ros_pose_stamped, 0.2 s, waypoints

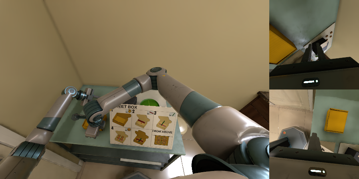R 441 109 150, 10 19 -98, 91 -41 1, 0. L 706 42 122, 8 -70 -71, 71 -46 54, 22. Base. Camera 135 -26 755, 68 -23 -69, -32 -95 0
right_pose: {position: {x: 0.4412, y: 0.1088, z: 0.1503}, orientation: {x: -0.834, y: -0.541, z: -0.095, w: 0.055}}
right_gripper: {position: 0.0000}
left_pose: {position: {x: 0.7057, y: 0.0417, z: 0.1225}, orientation: {x: 0.846, y: 0.371, z: -0.113, w: 0.367}}
left_gripper: {position: 0.0220}
base: {forward: 0.0000, left: 0.0000, turn_left: 0.000}

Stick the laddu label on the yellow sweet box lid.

right_pose: {position: {x: 0.4393, y: 0.1079, z: 0.1507}, orientation: {x: -0.834, y: -0.542, z: -0.088, w: 0.053}}
left_pose: {position: {x: 0.7068, y: 0.0024, z: 0.1207}, orientation: {x: 0.840, y: 0.306, z: -0.063, w: 0.443}}
base: {forward: 0.0000, left: 0.0000, turn_left: -0.001}
